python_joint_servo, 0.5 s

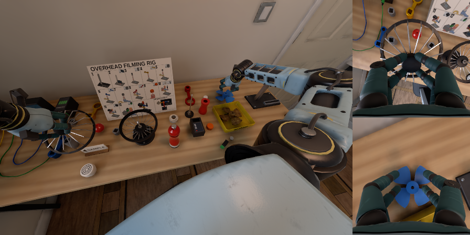R joints 76 88 -98 81 -108 47 -44, 461 -646 870, 35 -32 -88, -67 -74 0, 46, tips 18 -31 131, 19 31 131, -19 31 131, -19 -31 131. L joints 85 57 -73 118 -105 89 -36, 496 196 1039, 37 -3 -93, -9 -100 0, 13, tips 20 14 129, 19 -15 130, -19 -16 130, -19 16 130. Torso joints 697. Base. Head -31 54. Camera 114 -39 1387, 50 -30 -81, -52 -85 0
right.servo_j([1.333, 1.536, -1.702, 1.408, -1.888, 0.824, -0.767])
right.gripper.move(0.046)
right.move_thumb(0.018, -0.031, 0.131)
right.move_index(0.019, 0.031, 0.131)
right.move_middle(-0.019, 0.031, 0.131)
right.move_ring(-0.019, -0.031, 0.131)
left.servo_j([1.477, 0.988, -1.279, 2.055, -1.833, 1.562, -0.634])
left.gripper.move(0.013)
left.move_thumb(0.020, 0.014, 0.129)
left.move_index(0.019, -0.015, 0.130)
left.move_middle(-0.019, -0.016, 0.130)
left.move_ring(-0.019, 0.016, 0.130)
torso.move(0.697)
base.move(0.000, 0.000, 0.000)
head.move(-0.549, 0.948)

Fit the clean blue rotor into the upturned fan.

right.servo_j([1.278, 1.506, -1.732, 1.373, -1.888, 0.745, -0.740])
right.move_thumb(0.018, -0.032, 0.131)
right.move_middle(-0.019, 0.032, 0.131)
left.servo_j([1.477, 0.988, -1.279, 2.056, -1.833, 1.562, -0.633])
left.gripper.move(0.000)
left.move_thumb(0.018, -0.007, 0.119)
left.move_index(0.019, 0.019, 0.109)
left.move_middle(-0.019, 0.019, 0.108)
left.move_ring(-0.019, -0.018, 0.109)
